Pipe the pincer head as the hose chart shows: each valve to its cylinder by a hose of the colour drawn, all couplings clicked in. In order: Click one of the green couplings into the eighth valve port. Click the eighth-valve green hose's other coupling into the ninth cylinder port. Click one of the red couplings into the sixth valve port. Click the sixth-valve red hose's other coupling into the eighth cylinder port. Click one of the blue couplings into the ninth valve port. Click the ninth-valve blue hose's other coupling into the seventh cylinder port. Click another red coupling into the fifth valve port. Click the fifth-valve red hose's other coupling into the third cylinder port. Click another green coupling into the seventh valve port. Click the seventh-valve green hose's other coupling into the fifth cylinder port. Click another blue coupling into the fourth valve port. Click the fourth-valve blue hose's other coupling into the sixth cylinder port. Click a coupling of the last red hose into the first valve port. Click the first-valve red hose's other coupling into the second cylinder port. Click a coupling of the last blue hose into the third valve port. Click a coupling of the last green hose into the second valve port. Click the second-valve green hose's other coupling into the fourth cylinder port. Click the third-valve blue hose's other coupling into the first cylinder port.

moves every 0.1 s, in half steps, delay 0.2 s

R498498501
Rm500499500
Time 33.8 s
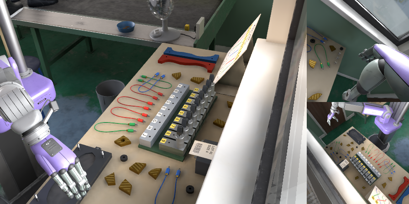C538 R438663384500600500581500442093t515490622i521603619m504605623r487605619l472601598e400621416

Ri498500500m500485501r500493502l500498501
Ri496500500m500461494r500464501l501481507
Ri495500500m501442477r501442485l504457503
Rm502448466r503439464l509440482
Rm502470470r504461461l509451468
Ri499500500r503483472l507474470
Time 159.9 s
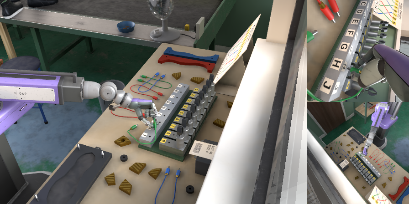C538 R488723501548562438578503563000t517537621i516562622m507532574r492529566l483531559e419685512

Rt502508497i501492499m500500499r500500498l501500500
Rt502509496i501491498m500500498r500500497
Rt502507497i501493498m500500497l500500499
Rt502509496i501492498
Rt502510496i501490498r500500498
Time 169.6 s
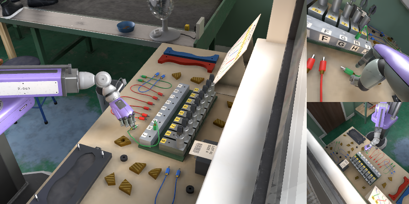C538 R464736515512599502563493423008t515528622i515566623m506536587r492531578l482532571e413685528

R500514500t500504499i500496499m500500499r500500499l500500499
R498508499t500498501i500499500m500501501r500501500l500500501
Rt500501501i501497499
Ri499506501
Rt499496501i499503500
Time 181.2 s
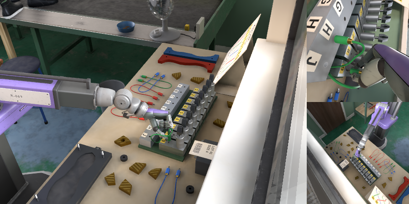C538 R503722482541566437583502556000t515536622i518559622m507532570r492529564l483530557e435683498

Rm500500502r499501500l501500502
Rt502510497m500500503
Rl501500502
R498498499502500501500
R498498499504500507500
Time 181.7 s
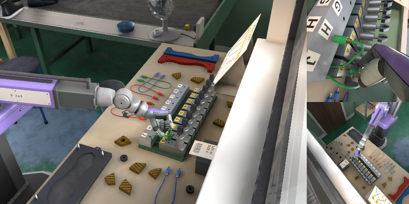C538 R503722482541566437583502556000t515535622i516559622m507532572r492529565l483531558e435683498

R500498498504500509500
R500500498
R498502499
R498502499
R498502499
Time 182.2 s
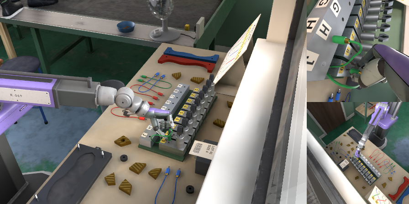C538 R503722482538569438582505556000t515535623i516559622m507532573r492529565l483531558e437681497

R498502499
hold
hold
R498502499
hold
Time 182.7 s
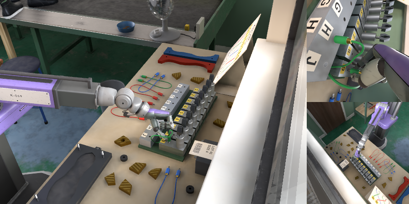C538 R503723482538569438582505556000t515535623i516559622m507532573r492529565l483531558e437682497

R498504499
R498506499t502512496i501492498r500500499
R497506497t503513495i502490497m500500499r500500498l501500500
R499508496t504515494i502489497m500500498
R499508496t504516494i502486496l501500499
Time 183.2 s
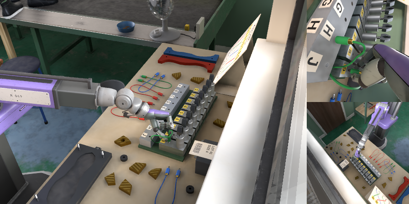C538 R502724482538569438582505556000t514535622i516559622m507532573r492529565l483531558e437683497

R499508496t504516494i502484495m500500498
Ri502483495
hold
hold
R497502497t505519492i503482494
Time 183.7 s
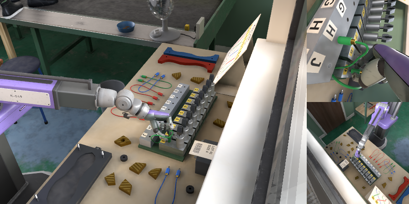C538 R502725482538569438582505556000t513537622i516559622m507532570r492529564l483530557e437683497

R498500499t504515494i502487496r500500499
R498498499502502501500t502505499i501495499l501500500
R498498499505502503500t500499500i500499500r499500500l500500501
R499496496507502503500t500499500i499500500r499500500l500500501
R499492496512502506500t500499500i500501500r500500501l500500501
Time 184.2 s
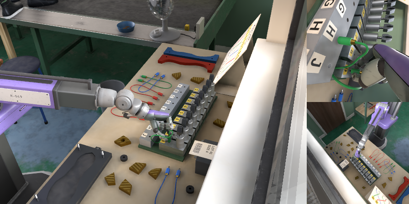C538 R502725482537570439583505556000t513536622i516560622m507532570r492529564l483530557e437683497

R500484492521502510500t500499500r501500500l501500500
R502478489532504515500t500497499i499503500
R501476487535506517500t501496500i499504501m500500504r500500503l500500502
R501478487534506515500t501500500i500501500m500501508r499500505l500500503
R500482492525504511500t501502500i500498500
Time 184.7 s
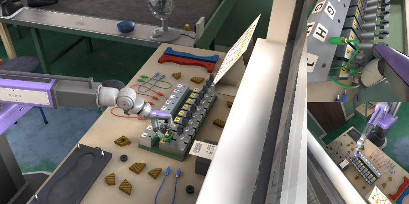C538 R502722481530582451584502554000t513533622i516563622m507532570r493529565l483530557e442676490

R499488494516502507500t501503500i500499500m499504513r499502511l500502512
R498494499507500504500t501505500
R498496499i501497499
Rt501504500i501496499
Rt500504500i500499500
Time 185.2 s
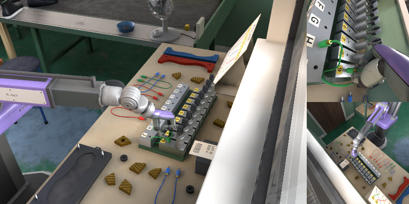C538 R502720480522591464585500553000t515536622i516562622m506536586r491531578l482532570e445672485

Rt500504500i499504501
Rt500500499i499508501r500500499
Rt501509497i501496499m500499499r500500498l500500499
Rt502516494i502486497m500498496r500499496l501499497
Rt502519492i503481495m500498496r500499496l502499496
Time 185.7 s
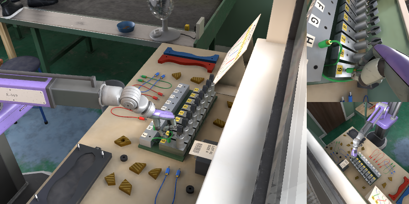C538 R502720480522591464585500552000t515539622i515566623m506537587r491531579l482532570e445672485

Rm500498496r500499496l502499496
Rt501518492i502484495m500498496r500499496l502500496
Rm501498496r500499496l501499496
Rt501515494i501488497m501498496r500499496l501499496
Rt501510497i501493499m501498496r500499496l500499496
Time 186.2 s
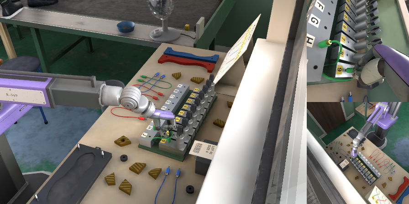C538 R502720480522591464585500552000t515542621i516560622m506536584r492530574l484531564e445672485

Rt501508498i501495499m500498496r500499496
Rt501510497i501494499r500499496l500501498
Rm500498496r500499496
R498502499m500498496r500500496l500501499
R498508499
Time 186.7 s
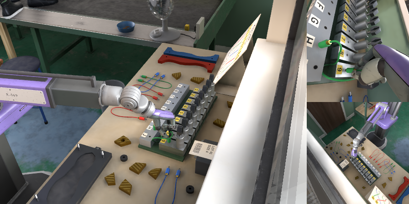C538 R502720480522591464585500552000t516542622i516560622m506536583r492528568l483530559e445672485

R496514499t501512496i501492498m500499496
R496518499t501513495i501490498m501499496r500500497
R498520499t502514495m501499496l501500500
R499524496t502509497i501493498m501499496r500501498l501500502
R499526494r500501501l500500504
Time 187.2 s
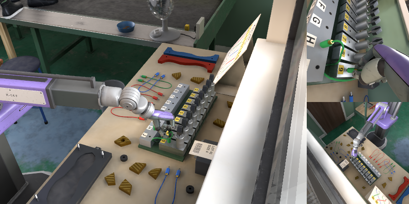C538 R502721480523590464585500552000t514543622i516561622m506536581r492528565l483531557e444674485

R499526494m500498498r499501503l500500505
Rr499501503l500500505
R499520494m500498499
Rr500500501l501501503
hold
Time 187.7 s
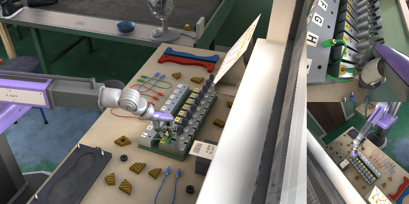C538 R502722481523590464585499552000t514543622i516562622m506536581r492530570l483531562e444675485

hold
R501510498
R504502499t502507498i501495499m500499499l500500501
R504500499t500502499i500498499r500500499
R501500498t500500499i500501500m500500499r500500499l500500499
R500498498m500500499r500500499l501500500
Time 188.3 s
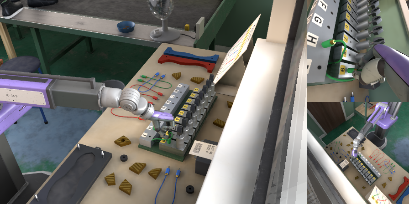C538 R502722481522591464585500552000t514541622i516561622m506536581r492530571l483531563e444674485

R498492500t499500500i500502501m500500499r499500500
R488476511t499500500m500500501r500500501
R477460524501502498500t499498500i499503501
R464456539505508495500t500492500i499506501m500500502r500500502l500500502
R455464545508516492500t500489500i499506501m500500504r500501503l499501505
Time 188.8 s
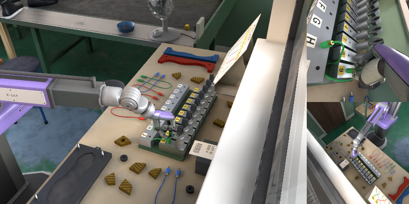C538 R501719482522591464585500552000t514540622i516564622m506536581r492530572l483531563e442671487

R451476546515530486500t501490500i500504500m500500504l499501506
R451484546522540480500i500501500m500500504r500501503l500501505
R453490546526544478500i500498500m500500502r499501503l500501504
R453494546526546478500
R453500544526546478500m500500501
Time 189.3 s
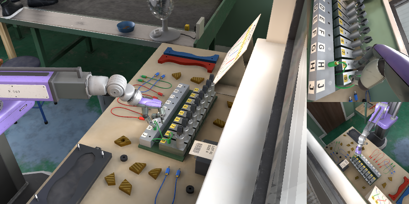C538 R489712495526592471595482527009t514528622i515569623m506536586r492531577l482532569e426670500

R455504543526546478500
R461506544526548478500
R470506546526548478500
R478506546526548478500
R484506547526548478500
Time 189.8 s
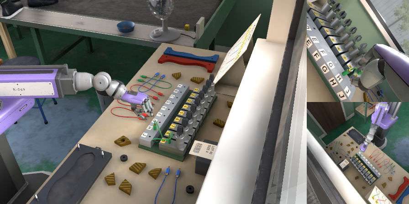C538 R480713505532592479592464486009t514528622i515567623m506536587r491532578l482532570e411675516

R482508547526546478500
R476508547525548476500
R465508543525548476500
R459508542525548476500
R456510539526546478500
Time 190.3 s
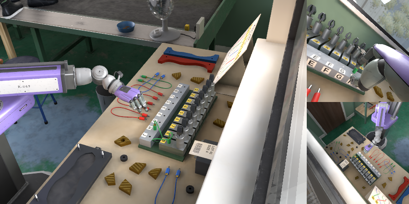C538 R474715519545588484566455440009t514528622i515567623m506536587r491532578l482532570e407681534

R460512538526546480500
R470512538526548480500
R478512540526548478500
R485514540526548480500
R486516538528548479500
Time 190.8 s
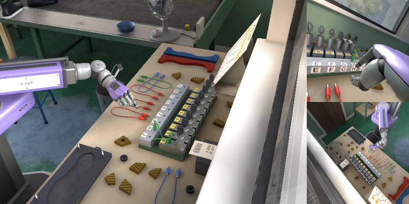C538 R466718528554582483531461413009t514528622i515567623m506536587r491532578l482532570e405685550

R490518537528546479500
R494520534526546480500
R497520530525544482500
R498520525525542482500
R501520520521538485500
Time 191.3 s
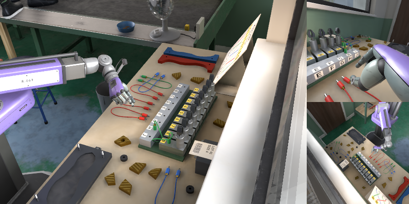C538 R464722538562574476484482403009t514528622i515567623m506536587r491532578l482532570e413688565

R504522516517532486500
R506528509514524491500
R507530504511516493500
R506520501
hold
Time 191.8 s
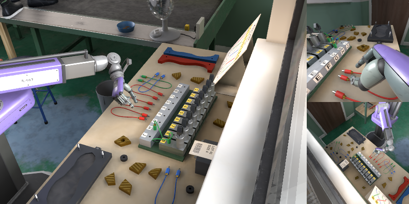C538 R465728542564571471460498408009t514528622i515567623m506536587r491532578l482532570e420691570

hold
hold
R527514494493504504500
R553528488487510505500
R556536485489508505500
R537532483
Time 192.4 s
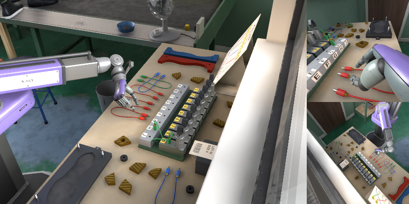C538 R469731541562571467456496410009t514528622i515567623m506536587r491532578l482532570e428696572

R522526487
R510522491
R503520495
R500520498
hold
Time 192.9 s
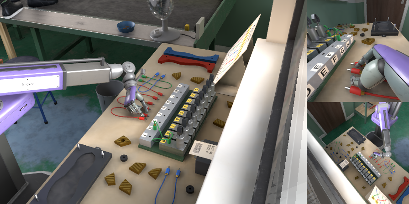C538 R476739538561570463454493411008t516529622i515567623m506536587r491532578l482532570e435702571

R501512498t495501501i501496500
Rt494502501i500494499
hold
Rt494503500
Rt494503500i500497499
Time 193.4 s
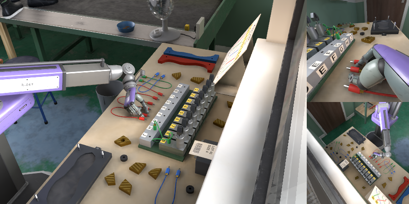C538 R476740538561570463454493411005t521531622i516566623m506536587r491532578l482532570e434703571

Rt494504500
Ri499503500
Rt494504500i499505500
hold
Rt493503500i499505501
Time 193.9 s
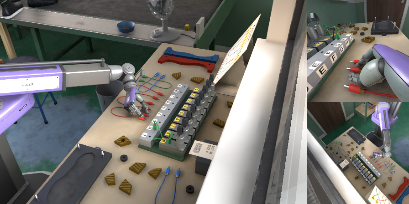C538 R476740538561570463454492411002t522534622i516566622m506536587r491532578l482532570e434703571

Rt493503500i499506501
Rt493504500i499507501
hold
Rt493504500
hold
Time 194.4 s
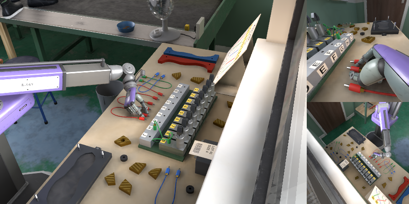C538 R476740539561570463454492411000t522538622i516569623m506536587r491532578l482532570e435703571

Rt493504500
hold
Rt493504500
Rt493504500
Rt493501500i499502500
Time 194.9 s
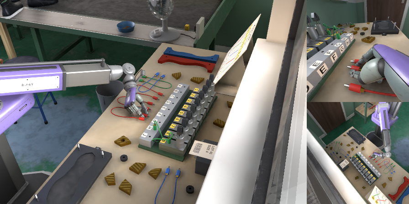C538 R476740539561570463454492411000t522542622i516570623m506536587r491532578l482532570e435703571

Rt494505497i500490499m500500499r500499499l501500500
Rt495510494i501484497m500498496r501499496l501499497
Rt495515492i501480496l502499496
Rm500498496r500499496
R503500497m501498496r500499496l502500496
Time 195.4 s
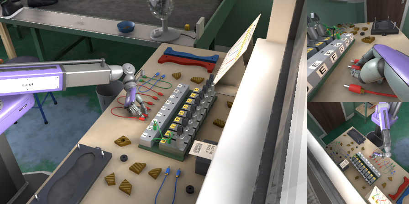C538 R476740538561570462454492412000t521544621i516568623m506535585r492531576l482532568e435703571

R505482497m501498496r500499496l501500496
R505468495499494504500
R505462495492486510500t497512495i502486497m500499496r500499496l501499496
R503472495488484511500t497508497i501491499m500499496r500499496l501500496
Rt497506498i501493499r500499496
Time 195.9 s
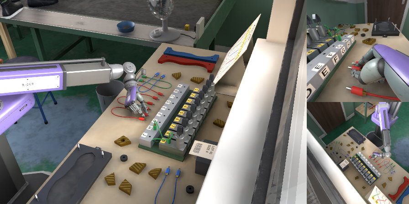C538 R477736537560571463457490410000t519543622i515566623m507534582r492530571l483531562e434699570

Rm500499496r500500496
R498498499t498508497m501499496
Rm501499496l500500501
Rm501499496r500501498
R500496498499496502500
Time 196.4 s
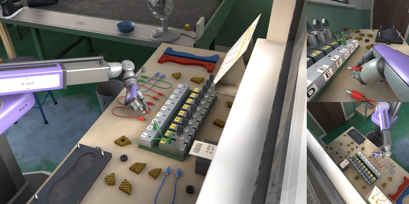C538 R478733537559572463462485409000t518542622i515566623m506533579r492529567l483531558e434699570

R503486495488484511500
R506474492478472520500
R510468489471464523500t500509496i501494499m500499496
R510468489469460526500t500510496i501492499r499500498
R512470489469458528500t500512495i501490498m500499496r499500497l501500500
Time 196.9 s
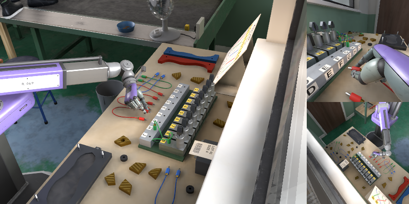C538 R479730536557574464477472407000t518542622i515566623m507533578r492530566l483531559e431698569

R512472489469458528500t500513494i502489498m500499496l501500499
R512474489469458526500t500515493i502487497m500499496
R512476489467458526500t500516493i502485497m500499496
R513478487467458526500i502483497m500500497r500500498
R513480487469458526500m500500497
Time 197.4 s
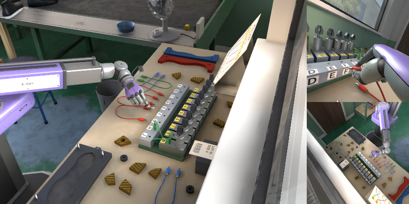C538 R482724534552577463519447417000t518543622i515567623m507532573r492529565l483531557e425695562

R513480487469458526500
R514482489469458528500
R514482489469458528500
R514484489469458528500
R513486487469458526500
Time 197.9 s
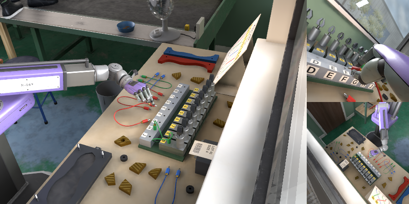C538 R486719531547578459559438448000t518542622i515565623m507532571r492529564l483531557e420692552

R513488487469458526500t501517492i502486497
R513488487469458528500
R516490488469458528500
R516492488471458527500
R514494489471460527500
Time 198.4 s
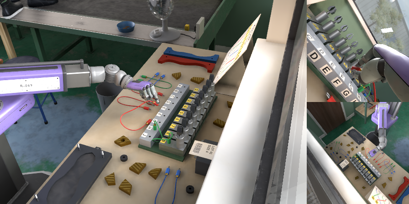C538 R489716528543577453584447491000t519543622i515566623m507533571r492529564l483531557e419686542

R513496487471460527500
R513500487469460528500
R514500489471460525500
R512500489475462524500
R510504489476466522500
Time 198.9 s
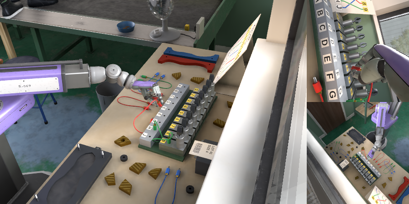C538 R493716525542574448590472533000t519543622i515566623m507533571r492529564l483531557e423681533

R510506491478470520500
R509506494481474517500
R506508492485480516500
R508516490490486511500t501514494i502487498
R510520491495492505500t500509496i501492499
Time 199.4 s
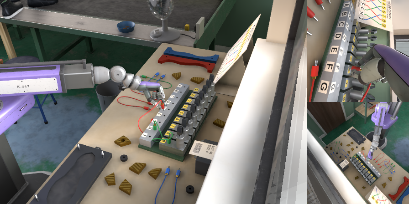C538 R496717524544571445580496559000t519543622i515566623m507533571r492529564l483531557e429678527

R505514495t500508497i501494499m501500500
R501504498t499508497m500500501r499500499l501500502
Rm500500502r499500500
hold
hold
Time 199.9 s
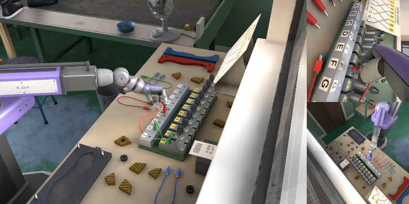C538 R498721522544571445577501563000t519542622i515566623m507533572r492529565l483531557e431680526

R496500501494500499500
R494506501485500497500
R497508503485500497500
R498508500
R500506498
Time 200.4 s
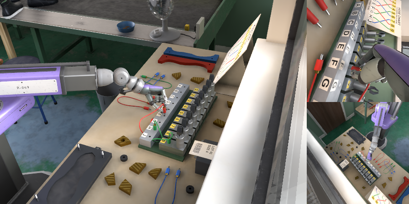C538 R498721522544567441577504563000t519542622i515566623m507533572r492529565l483531558e431681528

R498504499
R498502499
R498502499
hold
hold
